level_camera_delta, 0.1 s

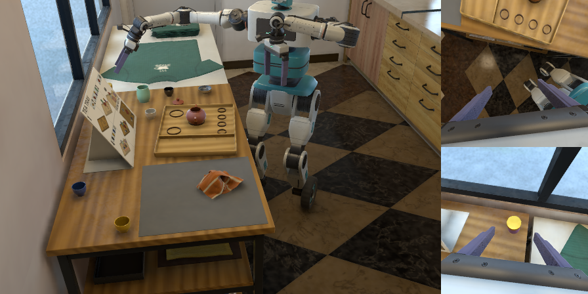R -564 885 2202, -56 82 -14, -16 6 98, 108. L 221 836 1899, 0 100 0, -44 0 90, 128. Base. Camera 1872, -2 53 85, 100 3 0

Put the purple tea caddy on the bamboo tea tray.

R501504481500500499500 L500500500 B500500500
